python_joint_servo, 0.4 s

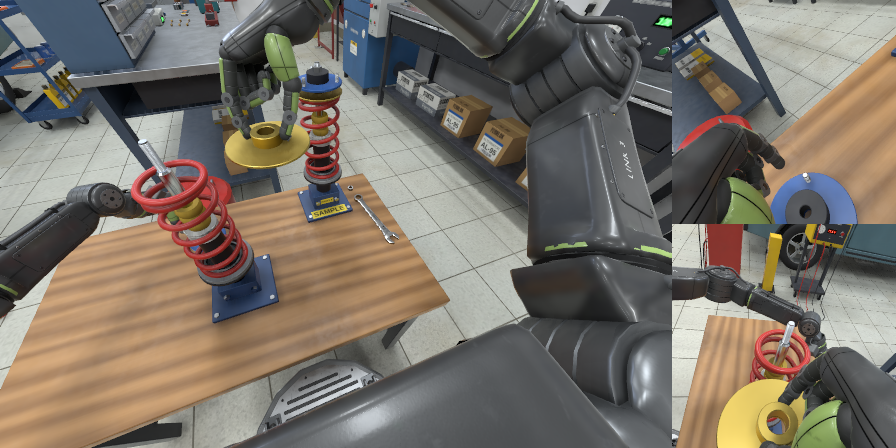R joints 112 36 -76 91 130 -78 7, 394 -35 1055, -34 15 -93, 42 91 -1, 22, tips 15 21 124, 15 70 125, 6 45 62, -10 42 56, -22 42 51. L joints 71 40 -76 65 88 -47 5, 637 211 700, -9 -24 -97, -95 32 0, 46, tips 15 -5 125, 15 -88 125, 6 -44 74, -10 -41 66, -21 -39 59. Torso joints 241. Base. Camera 95 -26 1205, 60 -22 -77, -34 -94 0
right.servo_j([1.948, 0.625, -1.331, 1.596, 2.262, -1.357, 0.118])
right.gripper.move(0.022)
right.move_thumb(0.015, 0.021, 0.124)
right.move_index(0.015, 0.070, 0.125)
right.move_middle(0.006, 0.045, 0.062)
right.move_ring(-0.010, 0.042, 0.056)
right.move_little(-0.022, 0.042, 0.051)
left.servo_j([1.235, 0.694, -1.335, 1.136, 1.535, -0.814, 0.093])
left.gripper.move(0.046)
left.move_thumb(0.015, -0.005, 0.125)
left.move_index(0.015, -0.088, 0.125)
left.move_middle(0.006, -0.044, 0.074)
left.move_ring(-0.010, -0.041, 0.066)
left.move_little(-0.021, -0.039, 0.059)
torso.move(0.241)
base.move(0.000, 0.000, 0.000)

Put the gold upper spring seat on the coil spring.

right.servo_j([2.062, 0.347, -1.362, 1.324, 2.236, -1.338, 0.218])
right.gripper.move(0.006)
right.move_thumb(0.017, 0.038, 0.121)
right.move_index(0.017, 0.053, 0.121)
right.move_ring(-0.011, 0.042, 0.056)
right.move_little(-0.021, 0.041, 0.052)
